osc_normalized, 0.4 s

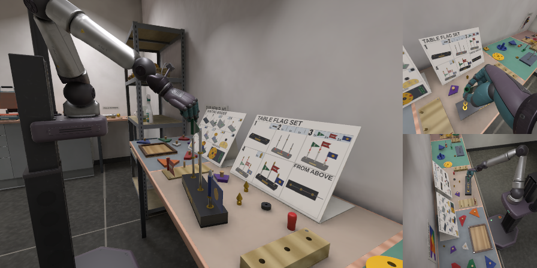R 380 -412 268, 46 23 -86, 45 -89 0, 5, tips 15 31 124, 17 57 126, 7 45 62, -10 43 56, -22 42 51. Base. Camera -15 -1025 353, 57 80 -19, 82 -58 0

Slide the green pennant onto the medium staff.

[-0.001, 0.002, -0.007, 0.000, 0.000, 0.000, 1.00, 0.000, 0.000, 0.000, 0.000, 0.000, 0.000, 0.000, 0.000, 0.000, 0.000, 0.000, 0.000, 0.000, 0.000, 0.000, 0.000, 0.000, 0.000]
